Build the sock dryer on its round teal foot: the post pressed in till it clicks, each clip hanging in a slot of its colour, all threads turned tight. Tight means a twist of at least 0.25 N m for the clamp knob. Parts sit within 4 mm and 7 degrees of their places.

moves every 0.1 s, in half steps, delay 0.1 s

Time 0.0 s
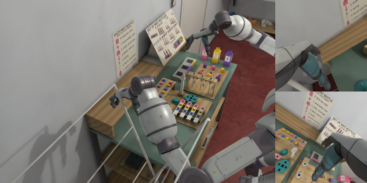C541 R591715587500600500415500553119t521486652i530630654m506630655e705717613 L479725466500600501585501447119t521513652i530370654m506370654e546725361

hold
Le498486492
Le497466478
Le497454472
Le497452472
L500498500e499452472
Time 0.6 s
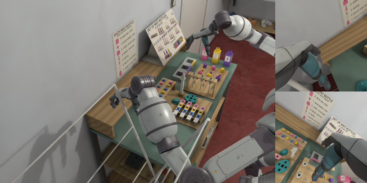C541 R591715587500600500415500553119t521486652i530630654m506630655e705717613 L479725466500600500585500447119t521513652i530370654m506370654e546719358

Le501462476
hold
L500502500
hold
hold
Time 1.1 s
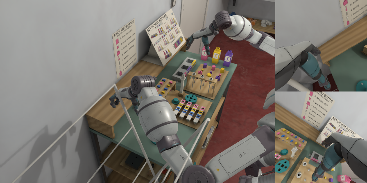C541 R591715587500600500415500553119t521486652i530630654m506630655e705717613 L479725466500600500585500447119t521513652i530370654m506370654e546712354

hold
L497486512504504506500
L495472526505508514500
L492456536509512522500
L490444542511514529500
L486436541512512531500
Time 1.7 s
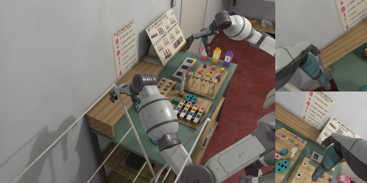C541 R591714587500600500415500553119t521486652i530630654m506630655e705717613 L477720471490599505581510443119t521513652i530370654m506370654e545712355

L486438535513512529500
L491460520509508518500
L496486506504502508500
hold
hold
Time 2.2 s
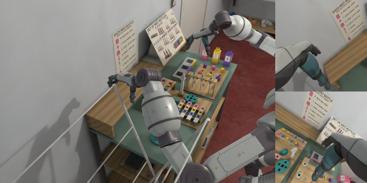C541 R591715587500600500415500553119t521486652i530630654m506630655e705717613 L474707479472595514572531438119t521514652i530370654m506370654e544712357

hold
hold
L493470510505504512500e498490500
L485442519509506524500
L481428519511506529500
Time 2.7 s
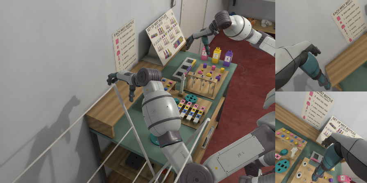C541 R591715587500600500415500553119t521486652i530630654m506630655e705717613 L473705479469594516571534438119t521514652i530370654m506370654e544711356

L481428515511506529500
L481426511512506531500
L486426509512506531500
L488424509512504531500
L490420507512504531500e498492502
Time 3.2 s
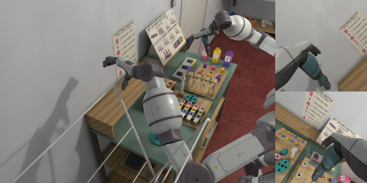C541 R591715587500600500415500553119t521486652i530630654m506630655e705717613 L467682484444578528553560440119t521514652i530370654m506370654e544711357

L492422508510504531500
L496420506510504531500
L500420504512504531500
L502418502512506531500
L504418500512506531500
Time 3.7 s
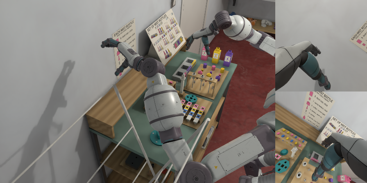C541 R591715587500600500415500553119t521486652i530630654m506630655e705717613 L465659486426556538531578445119t521514652i530370654m506370654e543710358

L506416496512504531500
L506418492513502529500e498502504
L505416486513502529500
L501416474515500529500
L496416462517498529500
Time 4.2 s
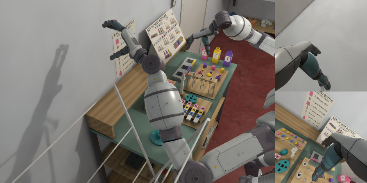C541 R591715587500600500415500553119t521486652i530630654m506630655e705717613 L466638485416532544509588453119t521514652i530370654m506370654e543710359

L483428447517496523500
L467440434515492517500
L456458426515488511500
L448474423514486505500
L442488423512486499500
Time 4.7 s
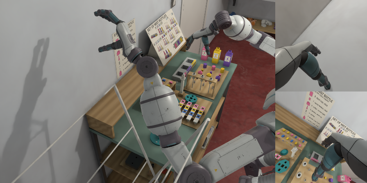C541 R591714587500600500415500553119t521486652i530630654m506630655e705717613 L458618467410509542494594467119t521514652i530370654m506370654e543714360

L440494421510486495500e507504488
L440500421510486493500e507502486
L442500421510486493500
L442504423510486493500
L442506425508486492500
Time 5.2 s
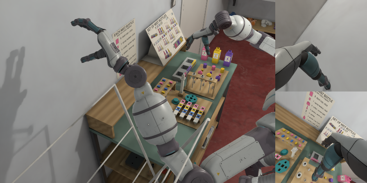C541 R591714587500600500415500553119t521486652i530630654m506630655e705717613 L442616445406511531503597476119t521514652i530370654m506370654e545715357

L442506425508486492500
L446506423510486493500
L450506425510486493500
L453506434508488492500
L463504446506490494500
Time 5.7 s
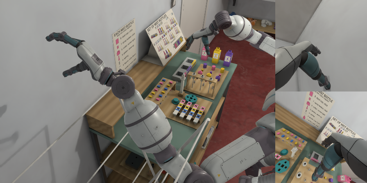C541 R591714587500600500415500553119t521486652i530630654m506630655e705717613 L427618425404515521512598486119t521514652i530370654m506370654e545716357

L474504461504492496500
L483502475504494498500
L489500485502496498500e500496500
L494502494
hold
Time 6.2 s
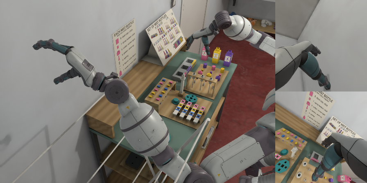C541 R591714587500600500415500553119t521486652i530630654m506630655e705717613 L421619416403518517516598490119t521514652i530370654m506370654e545716357

hold
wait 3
Ri502500500m501500500
Ri503500500m502500500
Ri503500500m503500500
hold
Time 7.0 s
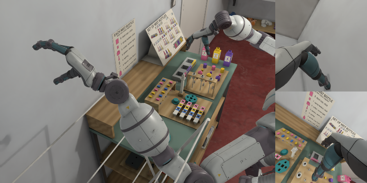C541 R591714587500600500415500553119t521486652i531629654m506630655e705717613 L421619416403518517516598490119t521514652i530370654m506370654e545715357

hold
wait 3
R498500498
R496502494498500502500
R495502488494498502500e502500500 L500500500
R491504482492498504500e500498500
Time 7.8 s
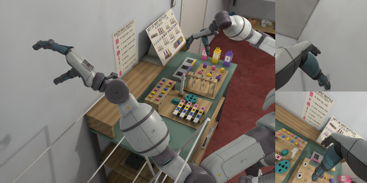C541 R590715586499600499415500553119t521486652i533629654m509630655e705717613 L421619416403518517516598490119t521514652i530370654m506370654e545715357

R487504475488498505500e502496502
R484506467484496507500e502498500 L500500500
R482506463482496507500e504498500
R482506455478496509500e504496500
R481506447474498509500e504498500
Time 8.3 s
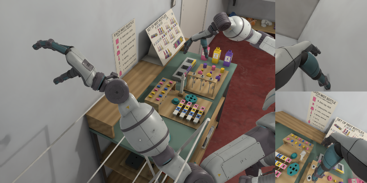C541 R586716577494599486413502550119t521486652i533629654m509630655e705717613 L421619416403518517516598490119t521514652i530370654m506370654e545715357

R479504441470498508500e502500500
R479500435466498508500e506496502
R482498431462498508500e508496502
R482492427457498510500e508496500
R484488423452500508500e508496500
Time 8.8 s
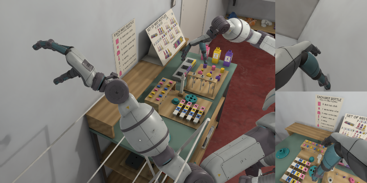C541 R580716558488589457412510546119t521486652i533629654m509630655e705716614 L421619416403518517516598490119t521514652i530370654m506370654e545715357

R486484421448502505500e508496500
R486476421444504503500e510494503
R488470423438506501500e508498500
R490462427434508499500e510496501
R491454433430510494500e510494501
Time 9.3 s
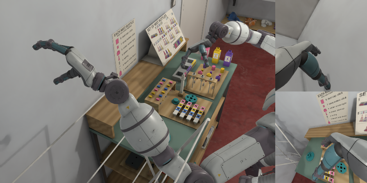C541 R576708535483556419413530539119t521486652i533629654m509630655e706714614 L421619416403518517516598490119t521514652i530370654m506370654e545715357

R491450441426510492500e508494500
R486446453425512488500e508496502
R484442469421514484500e506496500
R481440485419516482500e510494501
R478446499417518478500e510494501
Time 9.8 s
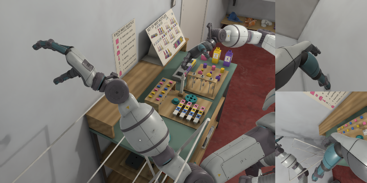C541 R573693522477502403420556520119t521486652i533629654m509630655e707713614 L421619416403518517516598490119t521514652i530370654m506370654e545715357

R475452511417520476500e508496500
R475462515421520478500e508498500
R481476513429518482500e506500500
R488488507436516489500e504504500
R496500502444518491500
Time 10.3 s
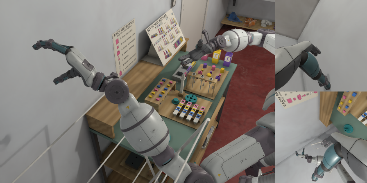C541 R565678525456440433434572480119t521486652i533629654m509630655e709712615 L421619416403518517516598490119t521514652i530370654m506370654e545715357

R496502508444520489500
R487496527435520481500
R469488558417520472500
R456486582404520465500e476488503
R453494590400518465500e474480505
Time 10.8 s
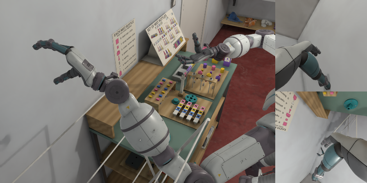C541 R561676534438424481438562452119t521486652i533629654m509630655e707713614 L421619416403518517516598490119t521514652i530370654m506370654e545715357

R457502588401516469500e474478505
R464512580403516471500e474480505
R472520571405516473500e476480505
R479528561407518473500e476480503
R485534551409520475500e476480503
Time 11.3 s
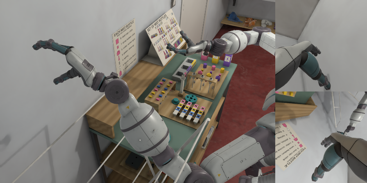C541 R549681561422468554440513421119t521486652i533629654m509630655e700708615 L421619416403518517516598490119t521514652i530370654m506370654e545715357

R492536542413522478500e476478503
R498544530417522480500e480480503
R503540520421524480500e476480501
R509540514423526480500e478480501
R514538507427528482500e480480501
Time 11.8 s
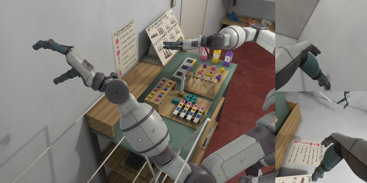C541 R548694571435534568424470443119t521486652i533629654m509630655e694703616 L421619416403518517516598490119t521514652i530370654m506370654e545715357

R518536501433530483500e480480501
R520532495439530483500e480480501
R524528491443530483500e482480501
R527524489449530483500e484480501
R527520487453530484500e482482499
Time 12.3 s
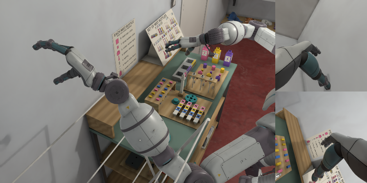C541 R555706569461579548408462489119t521486652i533629654m509630655e690698616 L421619416403518517516598490119t521514652i530370654m506370654e545715357

R527518485457528484500e484482499
R527514485463528484500e484482499
R527512485467528484500e484484499
R527506485471526486500e488484499
R527506487475524487500e490488499
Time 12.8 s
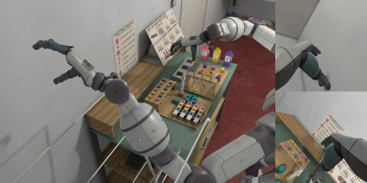C541 R563711564483596522406477525119t521486652i533629654m509630655e686694616 L421619416403518517516598490119t521514652i530370654m506370654e545715357

R525504487479522487500e488490499
R523504489481518487500e492486500
R519502489485516489500
R516500491486516491500
R514502493490512493500
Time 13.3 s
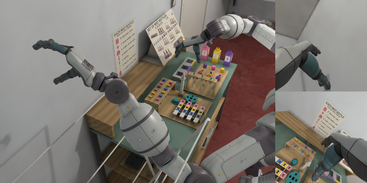C541 R570712560496600506411493545119t521486652i533629654m509630655e684691616 L421619416403518517516598490119t521514652i530370654m506370654e545715357

R510500495492510494500
R508500496494508496500
R504500498496504498500e500492500
R502500500
R502498500500500498500
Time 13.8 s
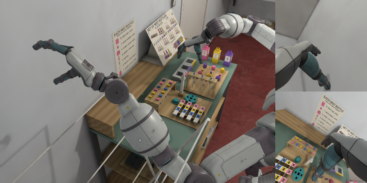C541 R573712559499600500414500552119t521486652i533629654m509630655e683690616 L421619416403518517516598490119t521514652i530370654m506370654e545715357

hold
R500500500
Ri500499501
R500516506t500503501i500494501m500496500
R497538514t500507501i500490501m500493500
R497568526t500510501i500490500m500490500
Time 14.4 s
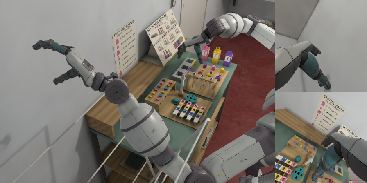C541 R573713559500600500414500552119t521487652i533626655m509629654e683690616 L421619416403518517516598490119t521514652i530370654m506370654e545715357

R494592536t500510500i500494498m500490500e538538504
R496598538t500510500i500494499m500489500e540538502
R496590532500500502500t500510500i500493500m500489500e534536500
R497570522t500510500i501491500m500489500
R499550514t500511500i501490500m500490500
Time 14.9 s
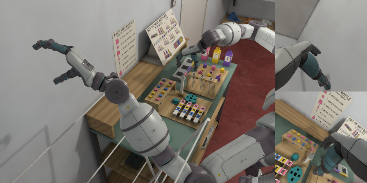C541 R572733567501600500414501551092t522502653i533613655m509614654e691699616 L421619416403518517516598490119t521514652i530370654m506370654e545715356

R500530508t500511500i500489500m500490500
R500518504t500511500i500489500m500490500
R500510502t500510500i500489500m500489500
Rt500509500i500495500m500495500
Rt500502500i500495500m500495500
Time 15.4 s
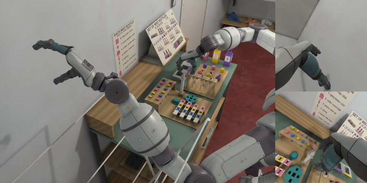C541 R572744570500600500414500552054t522520653i534595655m509595655e694703616 L421619416403518517516598490119t521514652i530370654m506370654e545715356

Rt500502500m500496500
Rt500498500i500499500m501500500
Rt500508499i499496499m500497499
Rt500501500i500499500m500499500
Rt500503500i500498500m500498500
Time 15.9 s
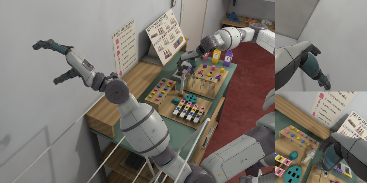C541 R572744570500600500414500552045t522525653i534589654m509591654e694703616 L421619416403518517516598490119t521514652i530370654m506370654e545715356

Rt500499500i500502500m500501500
R493502490i500501500m500500501
R481508475m500500501
R476516465m500499500
R476522465m500500499e462510494
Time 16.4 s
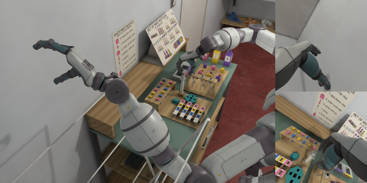C541 R570744568500600500414500552043t522526653i533590654m509590655e691704615 L422619416403518517516598490119t521514652i530370654m506370654e545715357

R483524475
R493524490
R500522498
R502516500
hold
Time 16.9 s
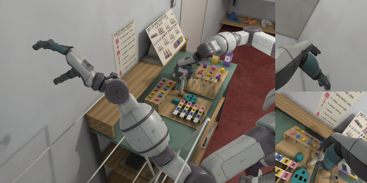C541 R566750562500600500414500551043t522526653i534590654m509589654e685707614 L421619416403518517516598490119t521514652i530370654m506370654e545715357

R500502500
hold
Rt500503500i500497500m500497500
Rt500504500i500496500m500496500
Ri500496500m500496500
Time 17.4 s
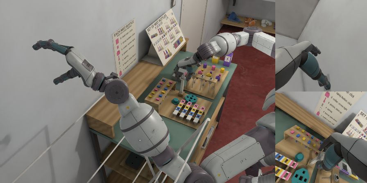C541 R566751562500600500414500552041t522527653i534589654m509589654e685708614 L421619416403518517516598490119t521514652i530370654m506370654e545715356

Rt500503500i500496500m500496500
Rt500503500i500496500m500496500
Rt500503500i500496500m500496500
Rt499503500i500496500m500496500
Rt499503500i500495500m500496500
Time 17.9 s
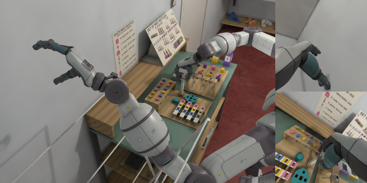C541 R566751562500600500414500552030t522532653i534583654m509583654e685708614 L421619416403518517516598490119t521514652i530370654m506370654e545715357

Rt499500500i501500500m500501500
Rt501511497i499496498m500496498
Rt502522494i498491497m499491496
Rt503528491i498487496m499487495
hold
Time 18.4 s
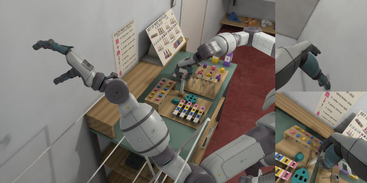C541 R566751562500600500414500552025t521535653i533580654m509580654e685708614 L421619416403518517516598490119t521514652i530370654m506370654e545715357

Ri498486496m499486495
Ri498486496
R500500500
hold
R500484500
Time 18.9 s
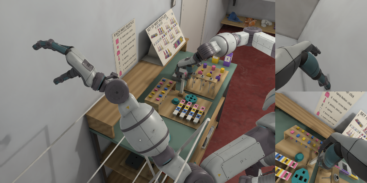C541 R566751562500600500414500552024t522535653i533580654m508579654e685708614 L421619416403518517516598490119t521514652i530370654m506370654e545715357

R500460500
R500450500
R500458498
R493468484500492500500e488482501
R482478461500478500500e474486497
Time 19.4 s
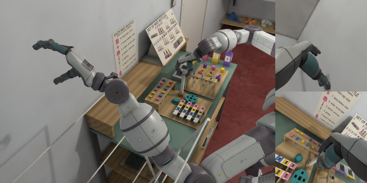C541 R566743562500600500414500552024t522535653i533580654m508579654e684705614 L421619416403518517516598490119t521514652i530370654m506370654e545715357

R467486432500472498500e448496489
R453488405500472498500e419502480
R446490391500474500500e403504471
R444492387500476500500e398504465
R444492387500478500500e396502459
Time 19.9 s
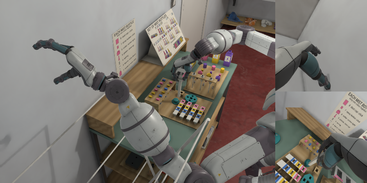C541 R557739542501600500405500531024t522535653i533580654m508579654e668703610 L421619416403518517516598490119t521514652i530370654m506370654e545715357

R446492387500480502500e400502455
R448494389498482502500e404502449
R446496389498482500500e405502443
R446496387500480500500e407500439
R446498387500480502500e411500435
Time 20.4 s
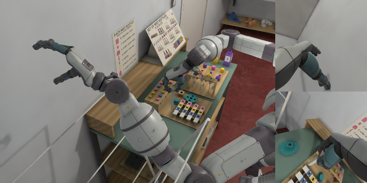C541 R542737512501600500401501512024t522535653i533580654m508579654e640704597 L421619416403518517516598490119t521514652i530370654m506370654e545715357

R446498389500480502500e417500432
R446500389498478500500e423500430
R451502399498476500500e435500435
R460504418498478502500e451504447
R471504440498480502500e468504462
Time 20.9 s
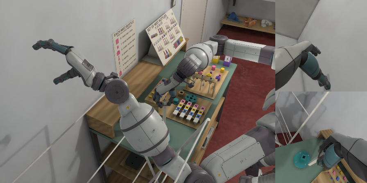C541 R528737482502600501400502492024t522535653i533580654m508579654e618703578 L421619416403518517516598490119t521514652i530370654m506370654e545715357

R482506463500482502500
R489504481500486502500
R496504492498490502500
hold
R500500500
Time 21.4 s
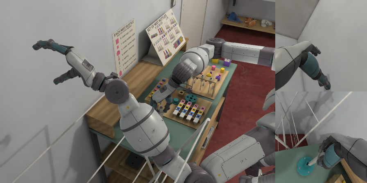C541 R523738472501600501403501477024t522535653i533580654m508579654e613704572 L421619416403518517516598490119t521514652i530370654m506370654e545715357

hold
hold
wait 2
R500500498500498500500
R500502494500496500500
R500502494500496500500
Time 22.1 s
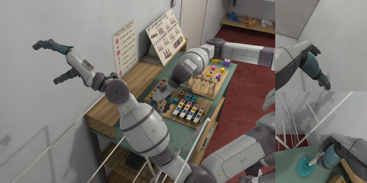C541 R523738472500600500403500477024t522535653i533580654m508579654e613704572 L421619416403518517516598490119t521514652i530370654m506370654e545715356

R502500496
hold
hold
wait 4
Rt501526492
hold
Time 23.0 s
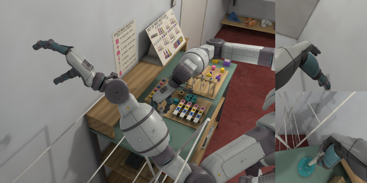C541 R523738471500600500403500475024t522535653i533580654m508579654e613704572 L421619416403518517516598490119t521514652i530370654m506370654e545715356

hold
R500502500
R500506498
R500508498
R500510500
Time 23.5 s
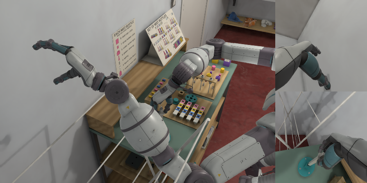C541 R523739471500600500403500475024t521535653i533579654m508580654e613705572 L421619416403518517516598490119t521514652i530370654m506370654e545715356

R500510500
R500510502
R498508502
R498508500
R500508498
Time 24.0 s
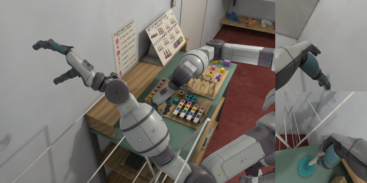C541 R523742471500600500403500475024t521535653i533579654m508580654e613706572 L421619416403518517516598490119t521514652i530370654m506370654e545715356

R500508500
R500506500
hold
hold
hold
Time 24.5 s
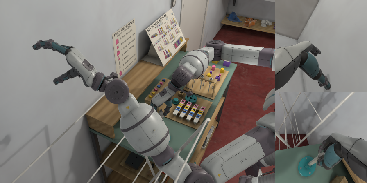C541 R523743471500600500403500475024t521535653i533579654m508580654e613707571 L421619416403518517516598490119t521514652i530370654m506370654e545715356

R500502500t505540484i498480493m499480491
R500506500t507548477i497475490m499476488
R500510500t507550476i497473490m499474488
R500512500
R500512500t507550476m498474487
R502510500
